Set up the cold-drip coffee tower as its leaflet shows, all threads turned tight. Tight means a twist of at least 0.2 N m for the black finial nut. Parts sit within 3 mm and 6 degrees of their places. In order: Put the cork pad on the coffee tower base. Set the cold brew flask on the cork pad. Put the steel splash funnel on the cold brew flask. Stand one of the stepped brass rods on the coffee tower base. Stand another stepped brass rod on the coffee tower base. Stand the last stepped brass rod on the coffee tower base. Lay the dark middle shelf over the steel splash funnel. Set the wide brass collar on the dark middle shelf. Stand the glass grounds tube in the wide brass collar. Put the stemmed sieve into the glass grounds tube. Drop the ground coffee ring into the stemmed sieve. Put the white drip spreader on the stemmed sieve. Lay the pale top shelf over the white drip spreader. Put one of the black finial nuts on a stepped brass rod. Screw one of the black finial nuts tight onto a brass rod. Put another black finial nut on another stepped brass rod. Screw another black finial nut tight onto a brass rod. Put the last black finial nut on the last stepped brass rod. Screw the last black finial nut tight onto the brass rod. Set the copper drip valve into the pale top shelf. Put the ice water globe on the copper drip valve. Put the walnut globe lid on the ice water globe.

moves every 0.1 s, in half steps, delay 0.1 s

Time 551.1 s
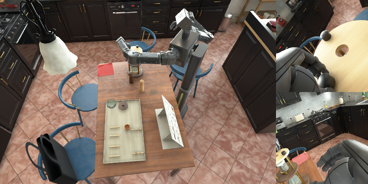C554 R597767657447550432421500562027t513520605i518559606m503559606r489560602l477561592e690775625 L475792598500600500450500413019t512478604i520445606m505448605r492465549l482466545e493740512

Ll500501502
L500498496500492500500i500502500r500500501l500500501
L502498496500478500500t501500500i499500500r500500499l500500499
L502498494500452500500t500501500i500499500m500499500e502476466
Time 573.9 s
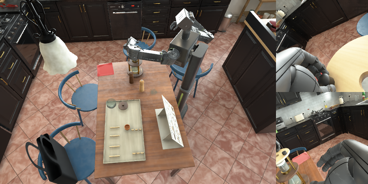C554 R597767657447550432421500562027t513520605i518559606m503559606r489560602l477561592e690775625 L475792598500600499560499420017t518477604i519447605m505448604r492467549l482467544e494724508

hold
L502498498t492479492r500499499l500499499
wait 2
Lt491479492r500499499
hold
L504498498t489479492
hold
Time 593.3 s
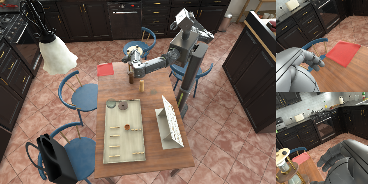C554 R597767657447550432421500562027t513520605i518559606m503559606r489560602l477561592e690775626 L475795554505597525598500481067t512501605i520421606m505421605r492466556l482467550e507733466

L503548364512490498500
L503546366508490500500
L505546368504490500500
L505546368500490500500
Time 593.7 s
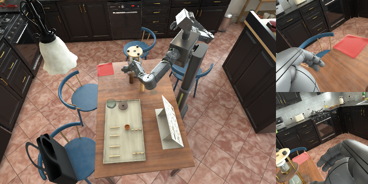C554 R597767657447550432421500562027t513520605i518559606m503559606r489560602l477561592e690774626 L475803531505594533599500486067t512501605i520421606m505421605r492466556l482467550e527742446

L503546368500490500500
L503546368500490500500
L503546368500490500500
L503544368498490500500
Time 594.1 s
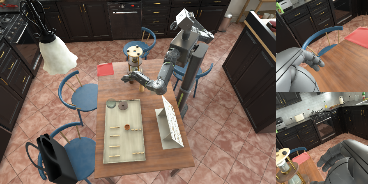C554 R597767657447550432421500562027t513520605i518559606m503559606r489560602l477561592e690774626 L475811508503594535600500492067t512501605i520421606m505421605r492466556l482467550e544745438

L503544366498490500500e552480486
L503546366498488500500
L503546370500488500500
L501542378498490500500
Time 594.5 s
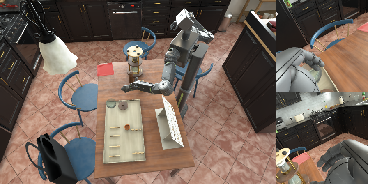C554 R598767657446550432421500562027t513520605i518559606m503559606r489560602l477561592e690775626 L476819485501594534600500498067t512501605i520421606m505421605r492466556l482467550e554742435

L501538384494492500500
L499536388490492500500
L501540384486490500500
L503542378484490498500
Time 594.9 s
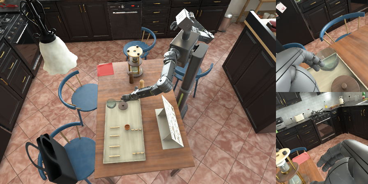C554 R598767657446550432421500562027t513520605i518559606m503559606r489560602l477561592e690775626 L476826464499595532600500503067t512501605i520421606m505421605r492466556l482467550e549732436

L503544372482490498500
L503544370482490498500
L503544370480490498500
L503548372480490498500
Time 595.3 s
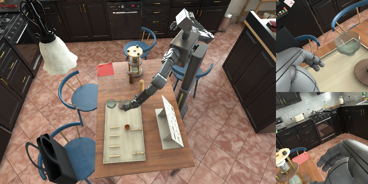C554 R597767657446550432421500562027t513520605i518559606m503559606r489560602l477561592e690775626 L476834442498597523600500509067t512501605i520421606m505421605r492466556l482467550e539730440

L503558376478488496500
L501570390476488496500
L499582414476488496500
L498586442478490496500
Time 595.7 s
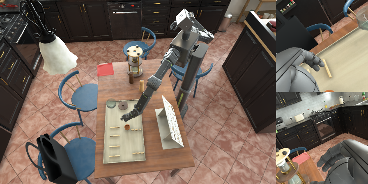C554 R597767657447550432421500562027t513520605i518559606m503559606r489560602l477561592e690775626 L476844420498599512599500515067t512501605i520421606m505421605r492466556l482467550e531740444

L500580470482492498500
L500562488486494498500
L502536496
hold
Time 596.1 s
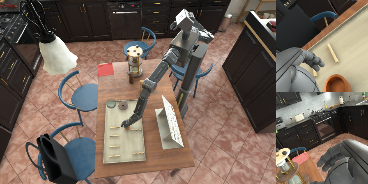C554 R597767657447550432421500562027t513520605i518559606m503559606r489560602l477561592e690775626 L475858413499600502598500520067t512501605i520421606m505421605r492466556l482467550e524755450

hold
hold
hold
hold
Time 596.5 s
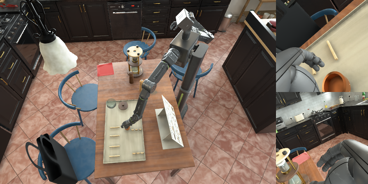C554 R597767657447550432421500562027t513520605i518559606m503559606r489560602l477561592e690775626 L476860412500600500598500521067t512501605i520421606m505421605r492466556l482467550e524757451

L500498502
hold
L500498504
hold
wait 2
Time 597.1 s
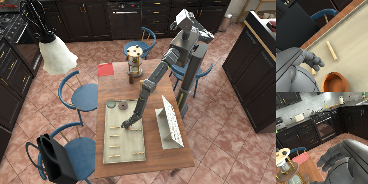C554 R597767657447550432421500562027t513520605i518559606m503559606r489560602l477561592e690775626 L476860413500600500598500521067t512501605i520421606m505421605r492466556l482467550e524757451

Re500492496 L500516498
L500534496
L500544498
L500540500
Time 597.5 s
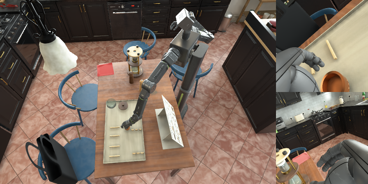C554 R597767657446550432421500562027t513520605i518559606m503559606r489560602l477561592e690774625 L475862412500600500598500521067t512501605i520421606m505421605r492466556l482467550e524761453

L500524500498500500500e514538510
Le510518502
hold
hold
